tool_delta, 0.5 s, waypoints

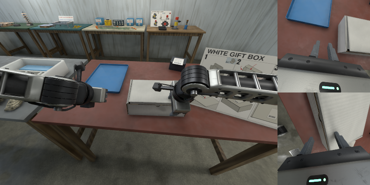R 146 347 296, 2 92 38, 4 -38 92, 69. L -162 305 318, 7 72 69, 99 2 -12, 26. Base. Head 3 42. Camera 441, 0 67 74, 100 0 0

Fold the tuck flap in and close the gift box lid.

R500491517497500500499 L500500500500500500500 B500500500
